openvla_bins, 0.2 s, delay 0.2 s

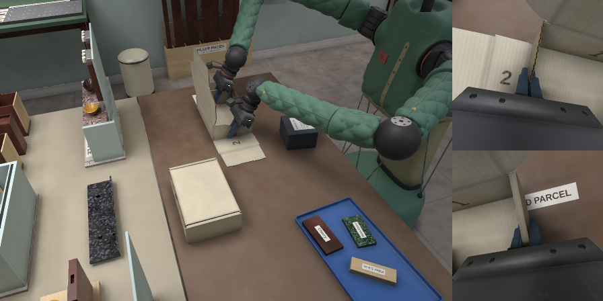R -55 -217 1509, -46 76 46, -30 -62 72, 9. L 14 -62 1339, -48 76 44, -31 -62 73, 2. Base. Camera 845, -2 -76 -65

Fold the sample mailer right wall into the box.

128 129 128 128 129 127 0 140 99 107 130 131 125 70 128 128 128
